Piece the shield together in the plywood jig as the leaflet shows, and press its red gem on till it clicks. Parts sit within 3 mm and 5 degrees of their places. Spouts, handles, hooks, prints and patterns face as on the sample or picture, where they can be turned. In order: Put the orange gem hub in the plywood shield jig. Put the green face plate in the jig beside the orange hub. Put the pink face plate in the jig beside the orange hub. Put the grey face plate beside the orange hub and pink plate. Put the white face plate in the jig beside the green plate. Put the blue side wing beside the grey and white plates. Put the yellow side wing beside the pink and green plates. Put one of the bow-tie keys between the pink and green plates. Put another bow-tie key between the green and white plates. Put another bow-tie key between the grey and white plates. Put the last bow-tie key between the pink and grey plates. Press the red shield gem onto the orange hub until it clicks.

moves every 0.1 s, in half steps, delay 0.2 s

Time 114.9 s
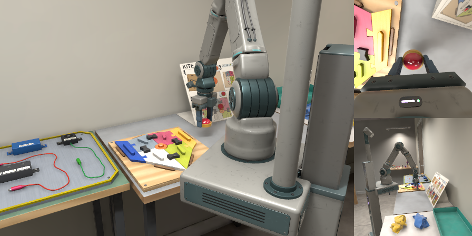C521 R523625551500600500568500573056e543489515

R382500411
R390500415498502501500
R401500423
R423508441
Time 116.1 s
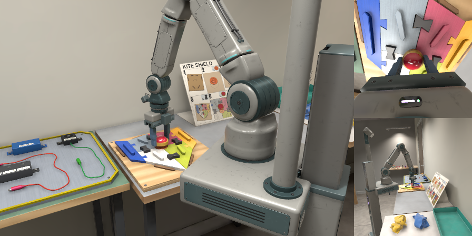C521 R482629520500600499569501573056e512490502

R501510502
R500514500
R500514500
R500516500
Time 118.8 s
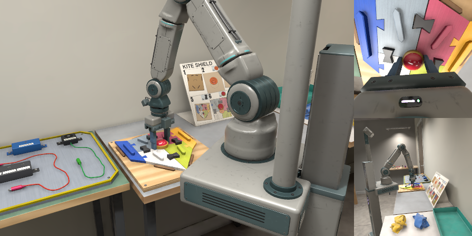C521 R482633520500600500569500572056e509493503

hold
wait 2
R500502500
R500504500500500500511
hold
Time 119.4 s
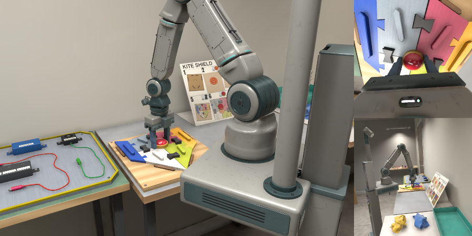C521 R482632521499600500569500572056e509492503

hold
hold
hold
R500490500
R500474500
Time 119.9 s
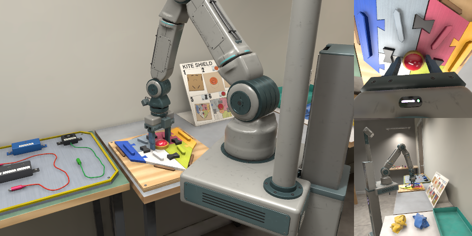C521 R482633521499600500569500572067e509493503

R500448500
R502430499500500500523
R501412502
R500406500
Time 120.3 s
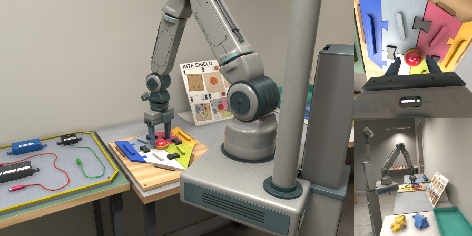C521 R482626521499600501569500572067e512489500

R500412500
R500428500
R500452500
R500472500
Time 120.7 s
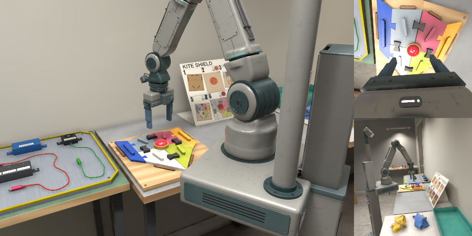C521 R482608521499600501569500572090e524480491

R500488500
hold
hold
hold
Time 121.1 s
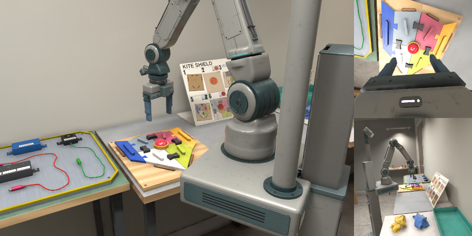C521 R482603521499600501569500573090e528478487

hold
hold
hold
hold
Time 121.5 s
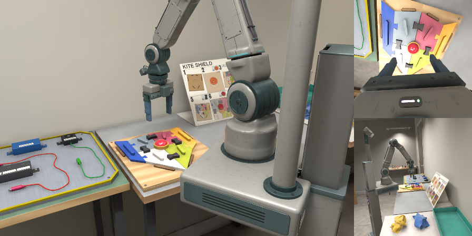C521 R482603521499600501569500573090e528478487

hold
hold
hold
hold
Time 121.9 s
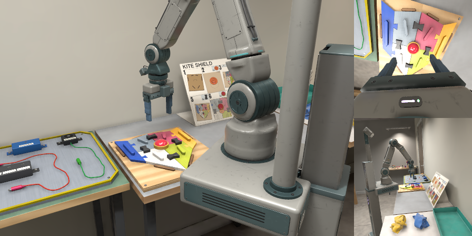C521 R482603521499600501569500573090e528478487

done
